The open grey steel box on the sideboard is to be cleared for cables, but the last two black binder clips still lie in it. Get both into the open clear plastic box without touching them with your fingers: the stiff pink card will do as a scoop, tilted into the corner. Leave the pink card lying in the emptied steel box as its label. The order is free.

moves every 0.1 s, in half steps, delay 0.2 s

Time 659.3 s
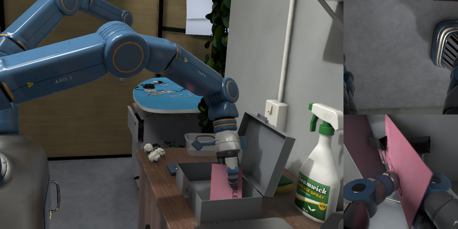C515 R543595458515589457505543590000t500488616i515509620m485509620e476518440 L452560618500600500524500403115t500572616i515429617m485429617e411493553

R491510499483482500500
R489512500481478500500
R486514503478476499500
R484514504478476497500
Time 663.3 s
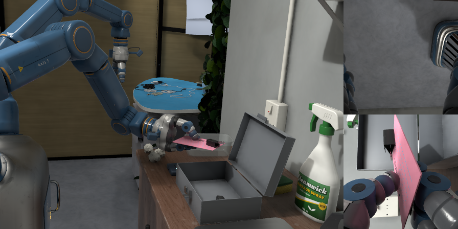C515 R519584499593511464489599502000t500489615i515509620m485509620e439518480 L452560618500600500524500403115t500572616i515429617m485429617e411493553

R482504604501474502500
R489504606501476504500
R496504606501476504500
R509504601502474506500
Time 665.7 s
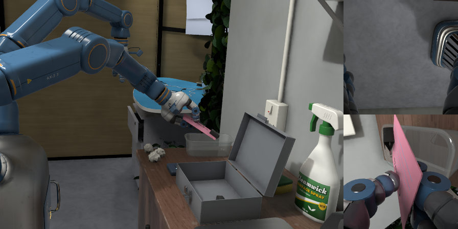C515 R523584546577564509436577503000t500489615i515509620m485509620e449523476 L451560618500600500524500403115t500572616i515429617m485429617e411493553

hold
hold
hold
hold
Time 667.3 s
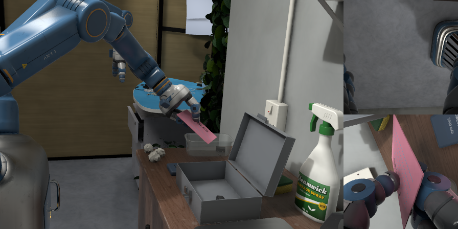C515 R521574516570570484436571529000t500489615i515509620m485509620e451503464 L452560618500600500524500403115t500572616i515429617m485429617e411493553

R515496435506536511500
R508500450508536510500
R500504460507536508500
R495506463509536507500
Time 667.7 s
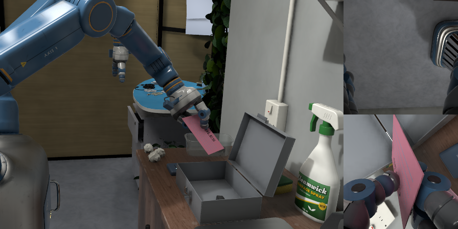C515 R525574499559575470441565549000t500489615i515509620m485509620e456499456 L451560618500600500524500403115t500572616i515429617m485429617e411493553

R496508465512534509500
R500508466512534509500
R507510466513534508500
R513514466516532509500
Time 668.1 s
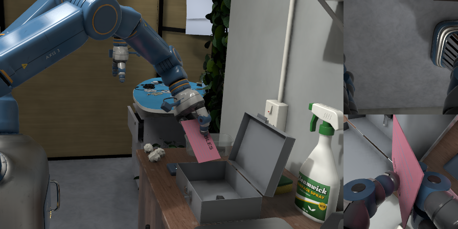C515 R525575491545581463453557567000t500489615i515509620m485509620e459501454 L451560618500600500524500403115t500572616i515429617m485429617e411493553

R515514465518530508500
R514514463519530506500
R515514465521526505500
R511514473517520505500
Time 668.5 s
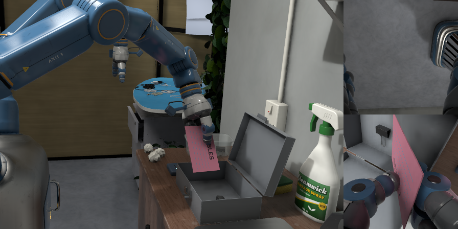C515 R528578483530588464468545583000t500489615i515509620m485509620e464502449 L452560618500600500524500403115t500572616i515429617m485429617e411493553

R508510482511514502500
R504506492
R501500497503502501500
hold
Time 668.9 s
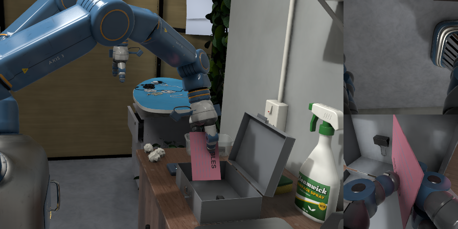C515 R530581478524592470479535591000t500489615i515509620m485509620e467502443 L452560618500600500524500403115t500572616i515429617m485429617e411493553

hold
R507516495499504498500
R516534492497508499500
R525548487496510499500
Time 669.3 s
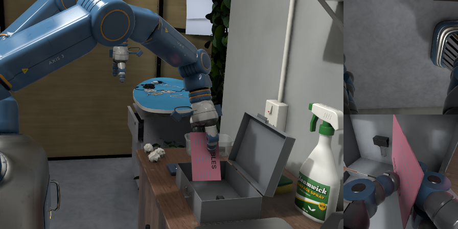C515 R530581478523593471480534592000t500489615i515509620m485509620e467502442 L452560618500600500524500403115t500572616i515429617m485429617e411493553

R525554482496510499500
R520540474496510499500
R516520469496512499500
R517508464496514499500
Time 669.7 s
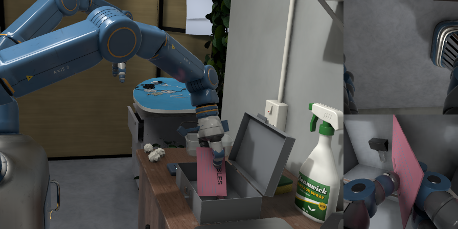C515 R535592475521592466487537592000t500489615i515509620m485509620e471511445 L452560618500600500524500403115t500572616i515429617m485429617e411493553

R516506462498514501500
R517504466500516500500
R516502469503516501500
R517504466503516501500
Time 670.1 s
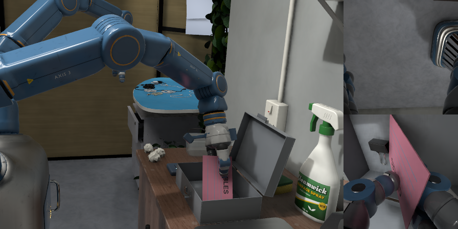C515 R539594467517591462496539592000t500489615i515509620m485509620e473515444 L451560618500600500524500403115t500572616i515429617m485429617e411493553

R517504464498514501500
R512506468496506499500
R504506477494498500500
R501504485494492500500
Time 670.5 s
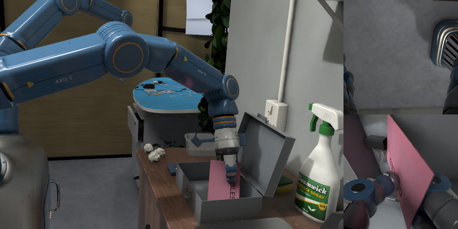C515 R543594460512591460506539592000t500489615i515509620m485509620e476518441 L452560618500600500524500403115t500572616i515429617m485429617e411493553

R497504491492488501500
R496506495490486502500
R493508498487484500500
R490508502485482499500
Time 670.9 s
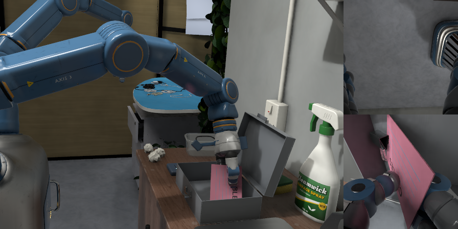C515 R543595457515588456500545589000t500489615i515509620m485509620e476518441 L452560618500600500524500403115t500572616i515429617m485429617e411493553

R488510502483480500500
R485514501478476499500
R485514501476476498500
R486514503475478496500
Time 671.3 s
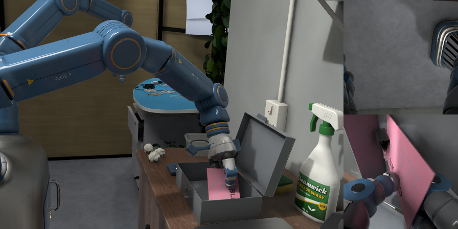C515 R541597458522582447488556582000t500489615i515509620m485509620e474517444 L451560618500600500524500403115t500572616i515429617m485429617e411493553

R486514503475480494500
R491508503475488494500
R496500506476496494500
R498496507478500493500
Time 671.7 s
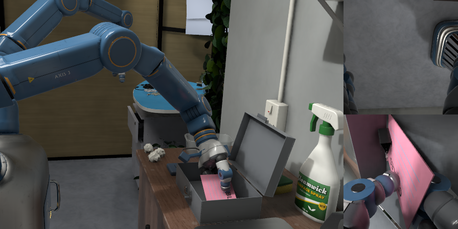C515 R538600458533570437478571567000t500489615i515509620m485509620e471518451 L452560618500600500524500403115t500572616i515429617m485429617e411493553

R498494505478500493500
R498490505478500493500
R498488505478500493500
R498488505478500493500
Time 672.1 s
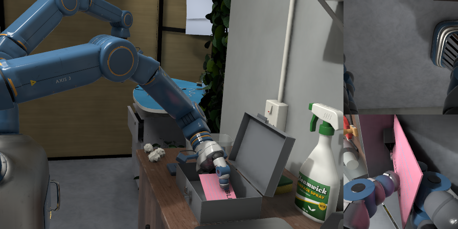C515 R537600459537557426481582554000t500489615i515509620m485509620e468525458 L452560618500600500524500403115t500572616i515429617m485429617e411493553

R498486505476500494500
R499480504476500494500
R499476504474500492500
R495474504474498492500
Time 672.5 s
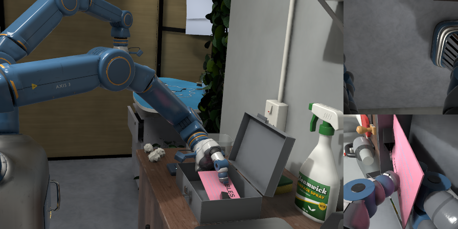C515 R537597461539542418486591539000t500489615i515509620m485509620e466531463 L452560618500600500524500403115t500572616i515429617m485429617e411493553

R491470505474494492500
R488462507474488492500
R483460511476482494500
R483466512485482495500t500505498i500496498
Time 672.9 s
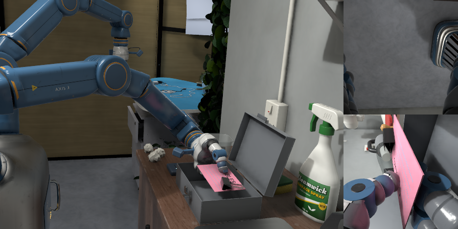C515 R536591462544523413490597520000t500489615i515509620m485509620e463536467 L452560618500600500524500403115t500572616i515429617m485429617e411493553

R488476513492486496500
R494488506495492498500
hold
hold
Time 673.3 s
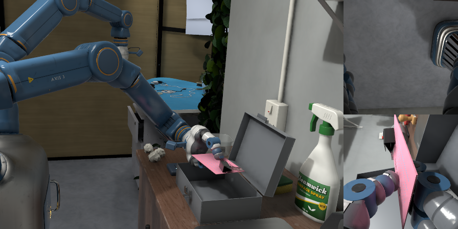C515 R533584464555512417492599509000t500488616i515508620m485509620e458529471 L451560618500600500524500403115t500572616i515429617m485429617e411493553

R498500501
hold
hold
R494498513501494497500
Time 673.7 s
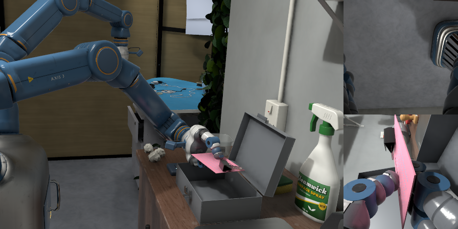C515 R533584464555511417492599509000t500488616i515508620m485509620e457529471 L452560618500600500524500403115t500572616i515429617m485429617e411493553

R486496526502486495500e488486509
R476496545501478496500
R470496558499470498500
R467496567497466499500
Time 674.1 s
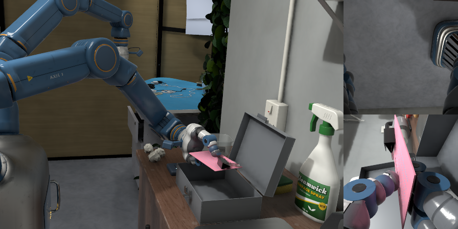C515 R531584468561511421494599509000t500488616i515508620m485509620e455527472 L452560618500600500524500403115t500572616i515429617m485429617e411493553

R468498569497464499500
R469500568499464498500
R474500569500464500500
R478502570500462500500
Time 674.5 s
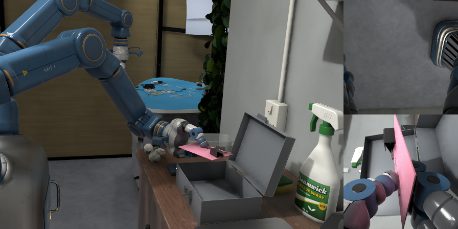C515 R524584483579509440493600506000t500488616i515508620m485509620e446522477 L452560618500600500524500403115t500572616i515429617m485429617e411493553

R481504571500462500500
R484504578500464500500
R483504587501464502500
R482504596501466502500t500505497i500498499m500495498
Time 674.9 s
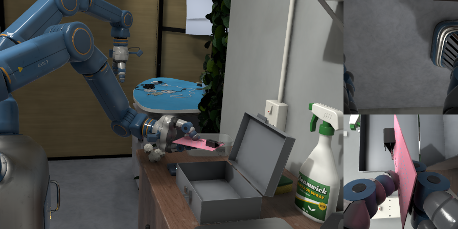C515 R519584498593509464492600503000t500488616i515508620m485509620e438519481 L452560618500600500524500403115t500572616i515429617m485429617e411493553

R481504600501470502500
R486504603501470502500
R494504602501468504500
R506506600502468506500
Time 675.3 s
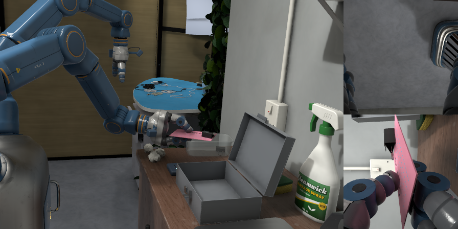C515 R515585520599510487490599502000t500489616i515509620m485509620e432522484 L451560618500600500524500403115t500572616i515429617m485429617e411493553

R518506591501470508500
R523504568502476510500
R519502546501484508500
R510500522501490504500
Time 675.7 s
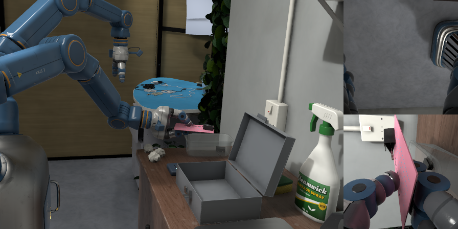C515 R517587540598515509485599500000t500489616i515509620m485509620e433527485 L451560618500600500524500403115t500572616i515429617m485429617e411493553

hold
hold
hold
hold
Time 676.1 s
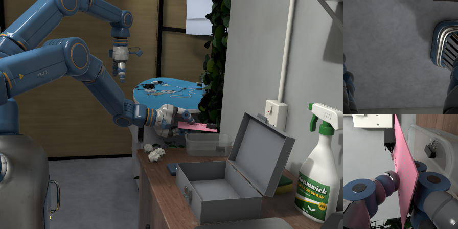C515 R519587544597518515482598500000t500489616i515509620m485509620e435529485 L451560618500600500524500403115t500572616i515429617m485429617e411493553

hold
R500500500498500505500
R502502499496500512500
R504502499497500520500
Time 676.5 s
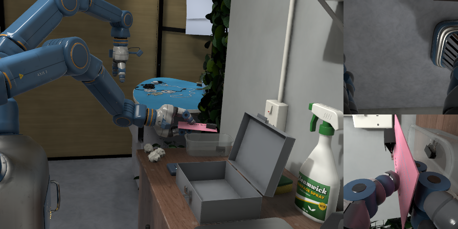C515 R519587544597518515482598499000t500489616i515509620m485509620e435529485 L452560618500600500524500403115t500572616i515429617m485429617e411493553

R504500499499500528500
R504494499501500532500
R506490500501500533500
R509486501501500532500
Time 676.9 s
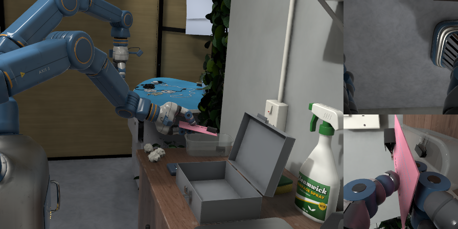C515 R520587544593535515465594498000t500489616i515509620m485509620e438524482 L452560618500600500524500403115t500572616i515429617m485429617e411493553

R508486499500498530500
R508488499501498527500
R508490499503500525500
R506492500501500521500
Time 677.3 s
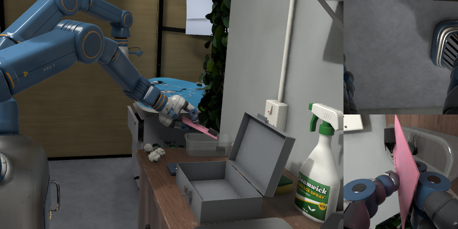C515 R522585544582555516445583498000t500489616i515509620m485509620e445518476 L452560618500600500524500403115t500572616i515429617m485429617e411493553

R506496500499500515500
R504498499501500508500
R500498500
R498498501500500500500
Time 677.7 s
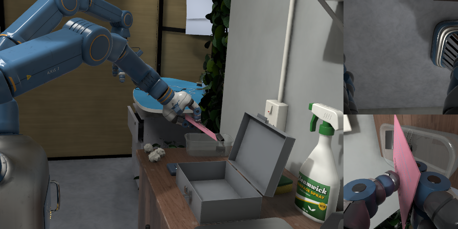C515 R524583544574566516434575499000t500489616i515509620m485509620e451517472 L452560618500600500524500403115t500572616i515429617m485429617e411493553

hold
hold
hold
R488488502501502496500
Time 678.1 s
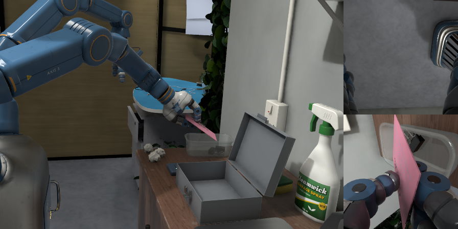C515 R523583544573566516433575499000t500489616i515509620m485509620e451517472 L452560618500600500524500403115t500572616i515429617m485429617e411493553

R475474501500506494500
R466466483499516496500
R469466456500526500500
R483474430501532502500
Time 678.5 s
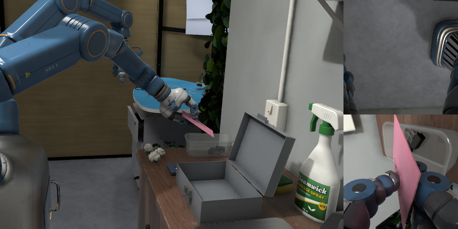C515 R520580544576564513435576501000t500489616i515509620m485509620e449515473 L452560618500600500524500403115t500572616i515429617m485429617e411493553

R500484411501536504500
R513490406503538508500e516468469
R519492406502536510500e524476466
R524494408503536509500e525480463
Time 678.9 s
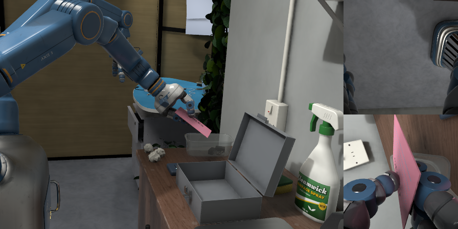C515 R517575528576565496436575517000t500489616i515509620m485509620e446506469 L451560618500600500524500403115t500572616i515429617m485429617e411493553

R527496409503536509500
R527496411503536508500
R526500412501536504500
R519506419500536500500
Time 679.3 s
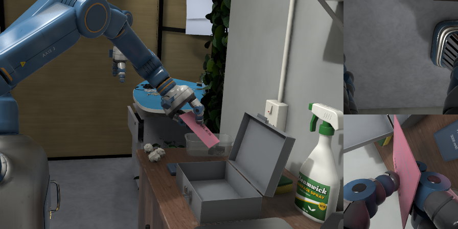C515 R523574509567571478438570536000t500489616i515509620m485509620e451501462 L451560618500600500524500403115t500572616i515429617m485429617e411493553

R514512427497536497500
R513518431496536495500
R515522431494536496500
R518526427496536499500
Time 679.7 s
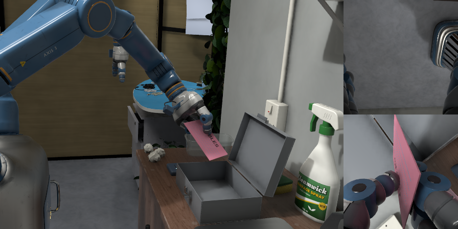C515 R527576492559570461451570551000t500489616i515509620m485509620e455500458 L451560618500600500524500403115t500572616i515429617m485429617e411493553

R521530424500536500500
R525540421502536499500
R526550420503534501500
R526556425505528502500
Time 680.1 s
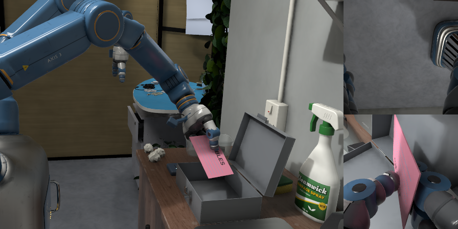C515 R532582475547569445467572561000t500489616i515509620m485509620e460505456 L452560618500600500524500403115t500572616i515429617m485429617e411493553

R520558433505520502500
R514548450504512501500
R507536468502506499500
R503518486500502500500
